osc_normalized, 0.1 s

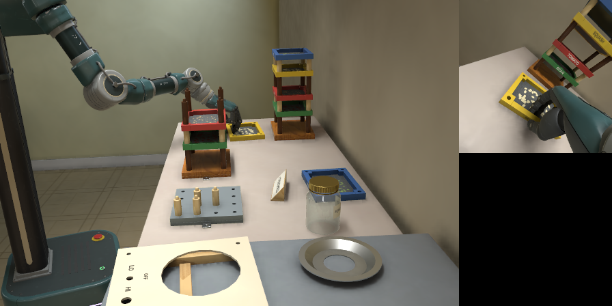R 617 -83 17, 12 -3 -99, 97 -23 12, 7, tips 15 35 124, 24 57 126, 7 57 125, -9 40 61, -20 39 55. Base. Camera 144 -1535 469, 29 90 -33, 95 -32 -4

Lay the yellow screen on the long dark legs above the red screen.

[-0.001, 0.001, 0.023, -0.004, -0.021, -0.001, 1.00, 0.000, 0.000, 0.000, 0.000, 0.000, 0.000, 0.000, 0.000, 0.000, 0.000, 0.000, -0.008, 0.000, 0.000, 0.000, 0.000, 0.000, 0.000]
